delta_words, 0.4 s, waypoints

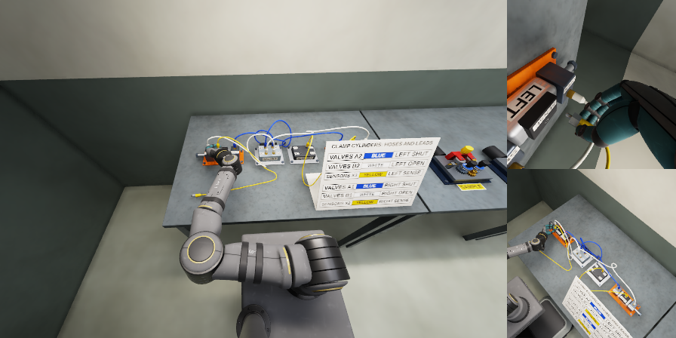R -166 574 542, 8 42 90, -99 -2 10, 8, tips 14 27 104, 20 48 105, 6 48 105. Base. Camera 1544, 0 81 59, 100 0 0

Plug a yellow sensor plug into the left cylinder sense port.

R right 8 down 15 away 34 tipaway 6 ccw 4 tipright 1 close 8t501518493i498490496m499490495 B500500500
